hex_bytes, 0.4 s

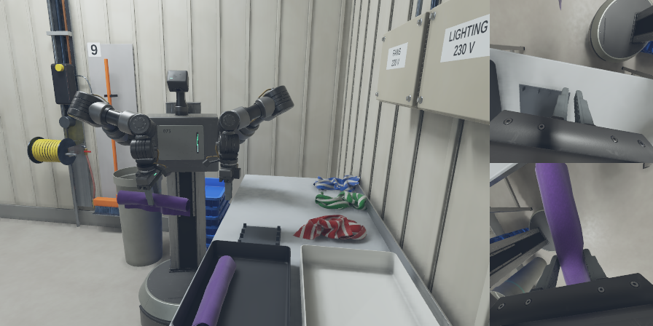R -338 431 1113, 5 97 25, -18 26 -95, 44. L -57 431 1144, 0 100 0, 18 0 98, 13. Base. Camera 558, 0 25 97, 100 -1 0

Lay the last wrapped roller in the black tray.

800800800800800800A67800800800800800800E28800800760
